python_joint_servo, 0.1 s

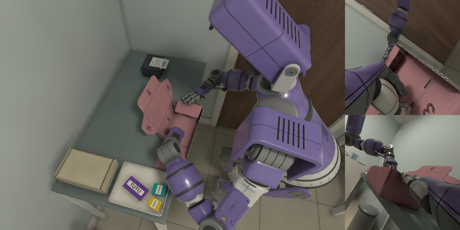R joints 11 26 10 90 113 -73 -95, 351 -190 722, 23 66 -71, 38 61 69, 29, tips 55 104 75, 26 142 98, 5 154 102, -18 147 95. L joints 37 38 -30 120 67 -64 -67, 386 62 774, 32 -18 -93, 16 98 -13, 16, tips 15 -31 124, 21 -62 126, 4 -62 125, -13 -64 121. Torso joints 391. Base. Camera 236 501 1670, 18 -53 -83, -95 -32 -1
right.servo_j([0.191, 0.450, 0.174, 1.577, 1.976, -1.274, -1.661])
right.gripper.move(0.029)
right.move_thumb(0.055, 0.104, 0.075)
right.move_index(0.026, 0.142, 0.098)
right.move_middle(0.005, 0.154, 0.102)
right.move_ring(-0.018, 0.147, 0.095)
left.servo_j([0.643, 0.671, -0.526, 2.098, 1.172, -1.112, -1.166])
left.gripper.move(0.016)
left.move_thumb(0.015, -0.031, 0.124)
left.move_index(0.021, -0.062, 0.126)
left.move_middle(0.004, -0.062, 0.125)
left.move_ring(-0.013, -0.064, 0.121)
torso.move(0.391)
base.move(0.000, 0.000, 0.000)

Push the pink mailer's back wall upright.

right.servo_j([0.188, 0.452, 0.162, 1.580, 1.940, -1.242, -1.641])
right.gripper.move(0.015)
right.move_thumb(0.054, 0.103, 0.077)
right.move_index(0.021, 0.134, 0.107)
right.move_middle(0.004, 0.151, 0.105)
right.move_ring(-0.018, 0.141, 0.102)
left.servo_j([0.687, 0.691, -0.520, 2.131, 1.222, -1.172, -1.139])
left.gripper.move(0.020)
left.move_thumb(0.015, -0.030, 0.124)
left.move_index(0.021, -0.064, 0.126)
left.move_middle(0.004, -0.065, 0.125)
left.move_ring(-0.013, -0.066, 0.122)
